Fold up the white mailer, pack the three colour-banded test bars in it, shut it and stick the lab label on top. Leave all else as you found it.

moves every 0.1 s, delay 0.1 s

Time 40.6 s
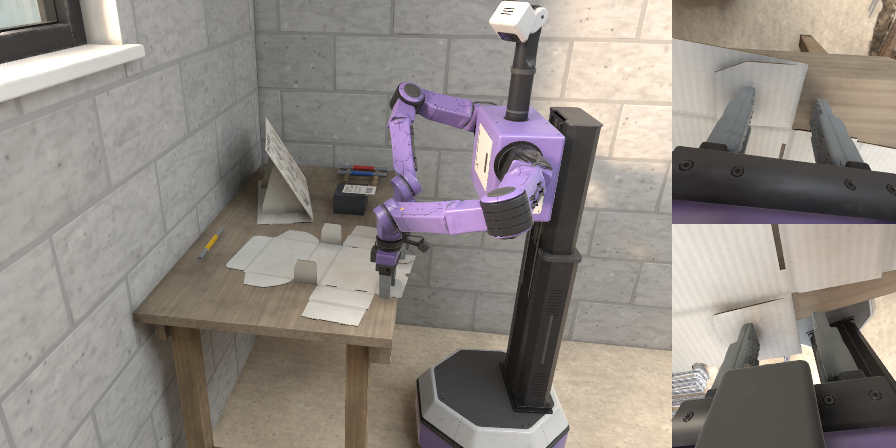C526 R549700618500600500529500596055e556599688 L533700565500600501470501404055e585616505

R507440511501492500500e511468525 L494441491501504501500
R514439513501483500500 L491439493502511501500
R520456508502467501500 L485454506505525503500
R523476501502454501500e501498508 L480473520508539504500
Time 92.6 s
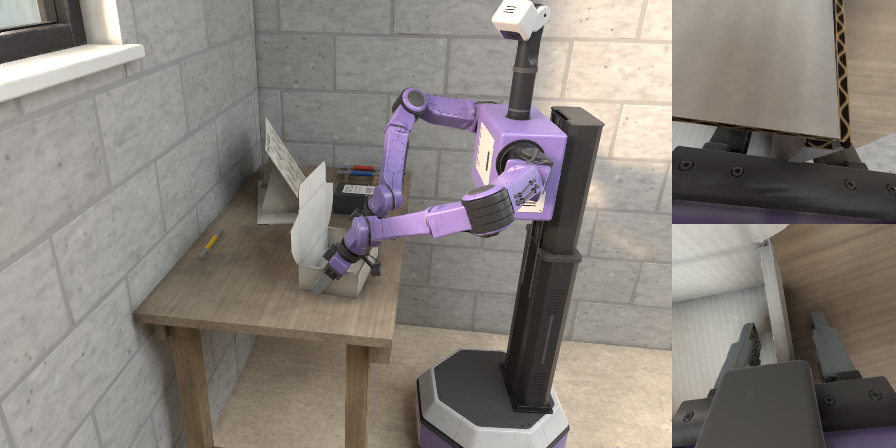C526 R506698625445581519530498595052e556603679 L487698567444581517469499405052e576617511

R498461501e506474510 L496468500
R498438505500500502500e509461520 L496444499500501503500
R503429512499500500500e511457529 L501430497499504502500
R507446531499499497500e510463542 L509440485494517498500
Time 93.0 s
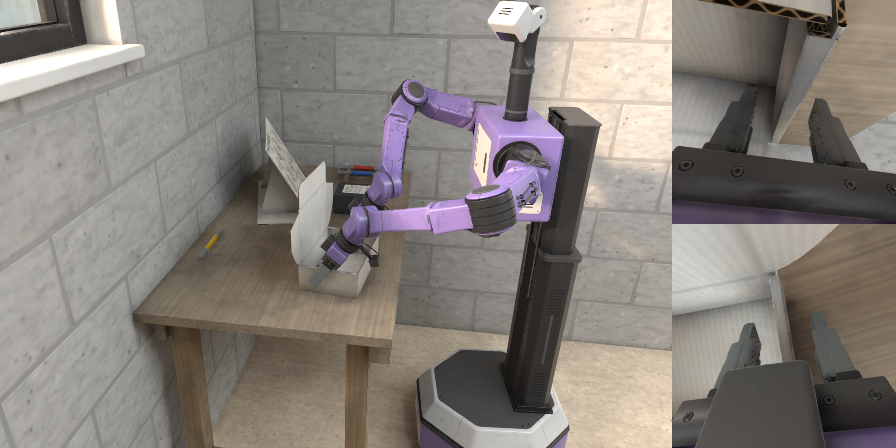C526 R505682627444580519530498595052e558593684 L486684567443581517468498405052e581614508

R509471551498498494500e509474556 L514458471488531493500
R509492566498498492500e510484568 L516476459483543490500
R510500574498499491500e513491574 L519484455481549488500
R512502577498499491500e518497576 L521487453480552488500
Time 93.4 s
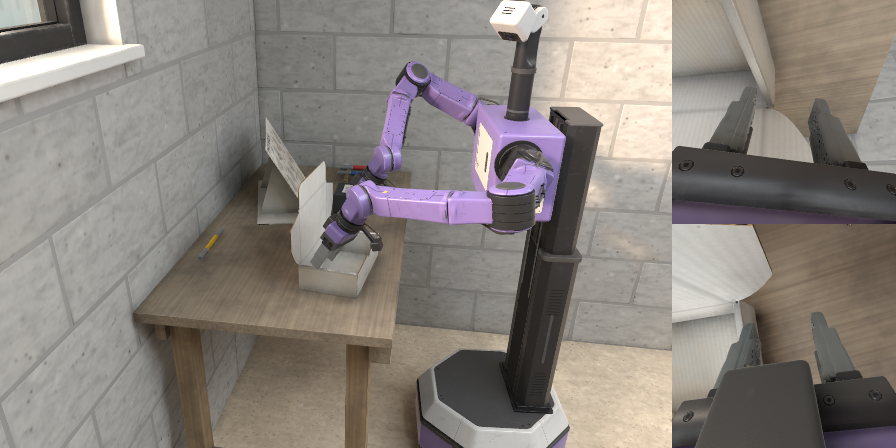C526 R508675646449584517528498596052e562585704 L491673555459589522433488426052e588613505

R514502579498499490500e524501576 L522487451480552488500
R515503579497499490500e531505575 L522488449480553488500
R514503578497499490500e537509573 L521488448479552488500
R514503577497499490500e542514569 L521487447479552487500
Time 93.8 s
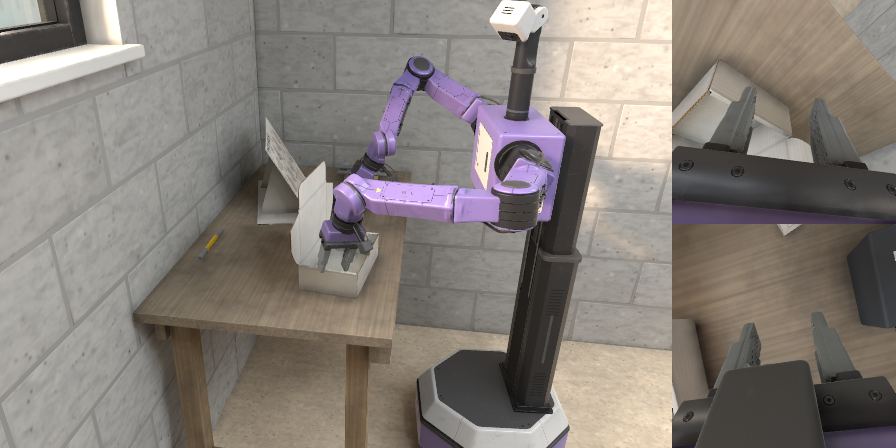C526 R512675672458590513526498596052e571586729 L498669538484597517403487480052e588612505

R514503577498498490500e546518564 L520487447479551487500
R514502578498498491500e549522558 L515490459484539490500
R513502578498498491500e551525552 L509494476491523494500
R513502578498499491500e552528546
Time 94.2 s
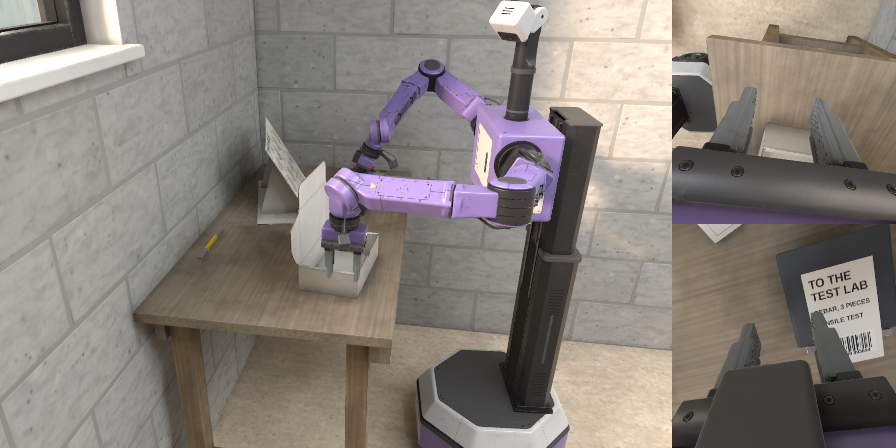C526 R516676698467594510524498597052e587593750 L503666524499600501404499528052e586610506

R513502577497499490500e551530538
R514502577497499490500
R514502578497498491500
R514502578498498491500
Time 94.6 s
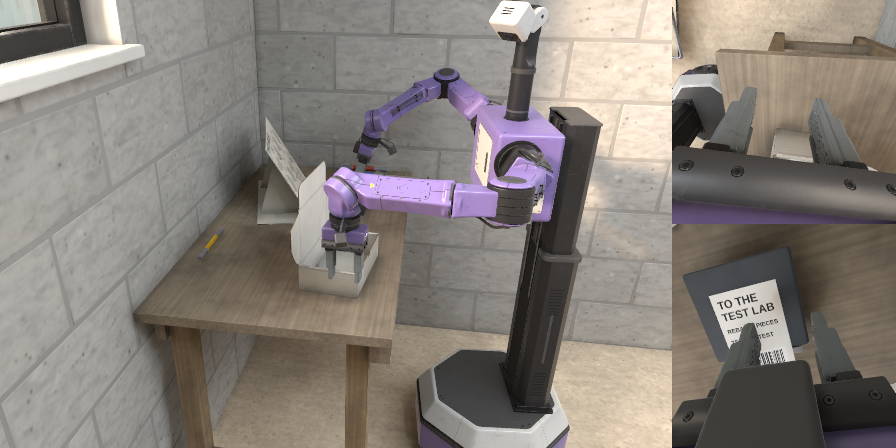C526 R521676724477597507522499598052e604603761 L504665523500600500405500530052e586610506

R514502578498498491500
R513502578498498490500
R513502578498498490500
R513502578498499491500
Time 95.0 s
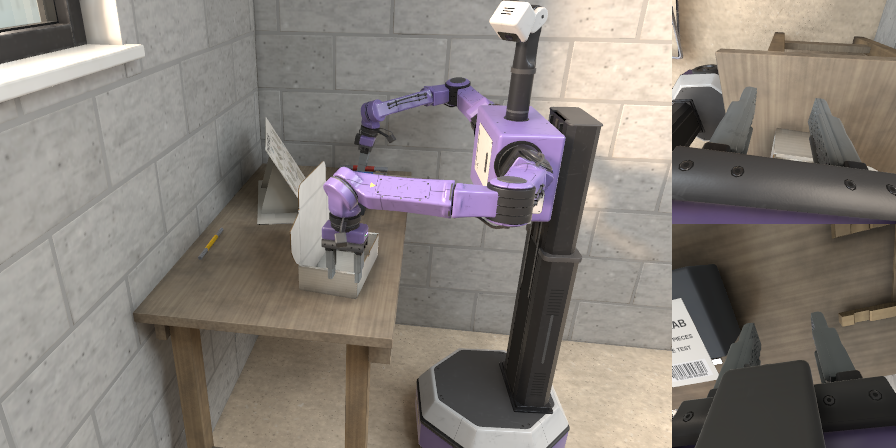C526 R525677749487599504519499598052e614610765 L504665523500600500405500530052e586610506

R513501578498499491500
R513501578498499491500
R513501577498498491500e490497498
R510501558
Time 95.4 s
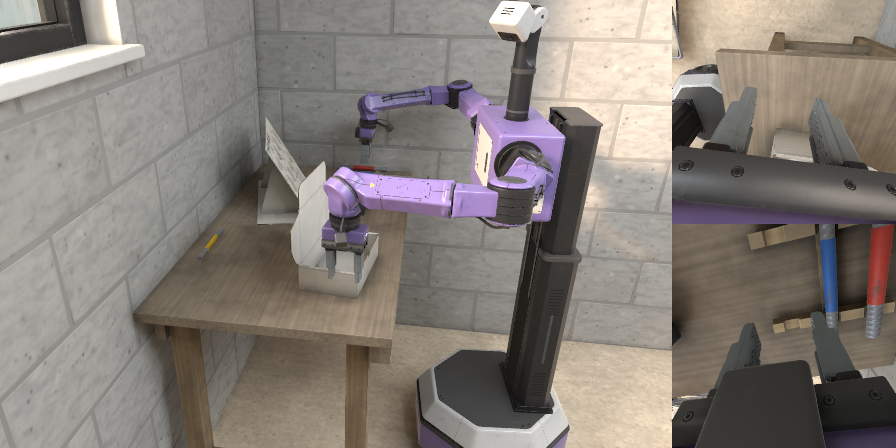C526 R529677775497600501518500598052e614611765 L504665523500600500405500530052e586610506

R506500533499499496500
hold
hold
hold
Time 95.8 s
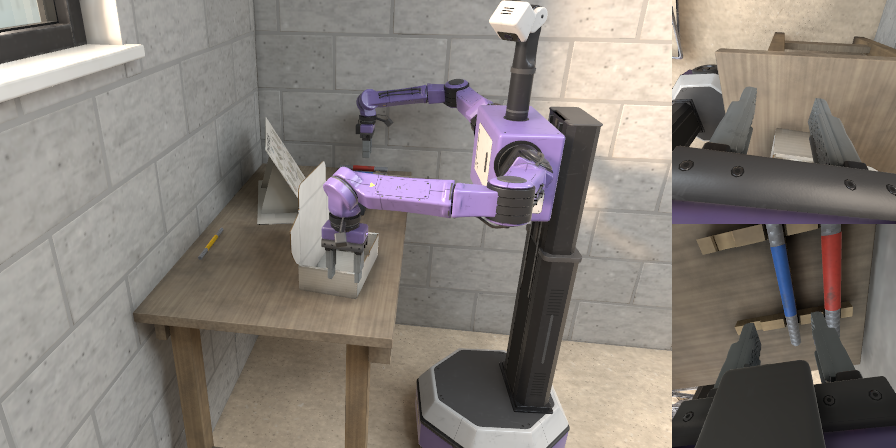C526 R531677783501600500517500599052e612611765 L504665523500600500405500530052e586610506

hold
hold
hold
R501500501 L501499500
R503499501 L502499501
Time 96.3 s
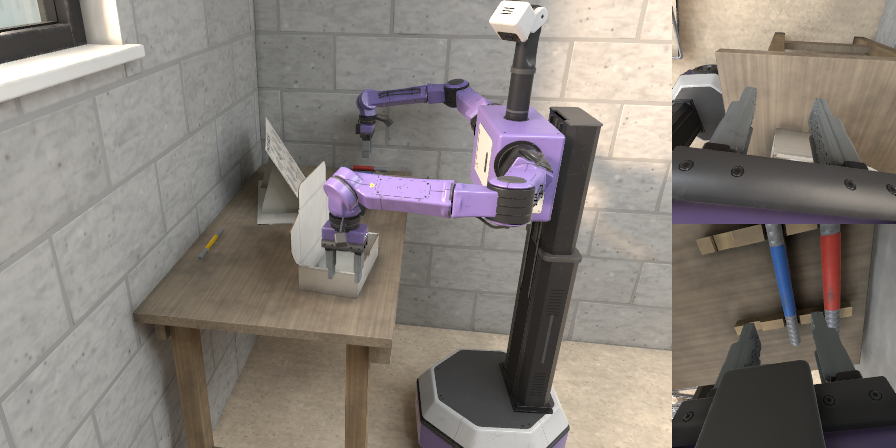C526 R531677784501600500517500599052e612611765 L504665523500600500405500530052e586610506

hold
hold
hold
hold
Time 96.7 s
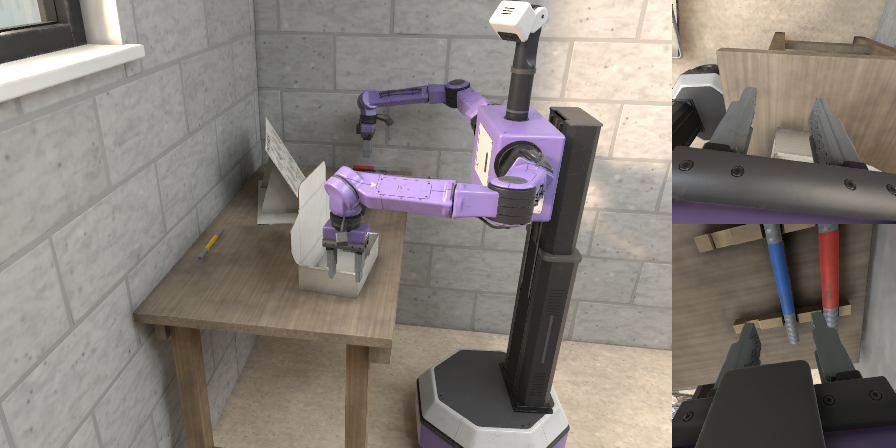C526 R532677784501600500517500599052e612611765 L504665523500600500405500530052e586610506

R492520501500500501488 L500500499
R485538503500499501500
R484549504
R487546504
